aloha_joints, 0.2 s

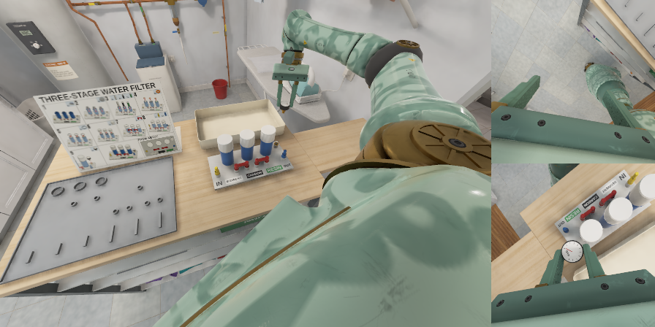R joints 92 74 -85 70 159 -138 -79, 390 -521 238, -26 31 -92, 76 64 0, 34. L joints -17 88 46 115 160 -149 87, 318 466 334, 0 0 -100, 0 -100 0, 110. Torso joints 404. Base. Head -43 52. Camera 99 -51 574, 44 -42 -79, -69 -73 0
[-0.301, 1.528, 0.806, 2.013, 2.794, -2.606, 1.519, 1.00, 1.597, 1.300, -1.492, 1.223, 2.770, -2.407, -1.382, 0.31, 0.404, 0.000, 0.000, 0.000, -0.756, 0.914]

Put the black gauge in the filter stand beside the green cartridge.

[-0.301, 1.528, 0.804, 2.012, 2.792, -2.603, 1.516, 1.00, 1.595, 1.299, -1.489, 1.223, 2.770, -2.408, -1.381, 0.22, 0.405, 0.000, 0.000, 0.000, -0.755, 0.914]
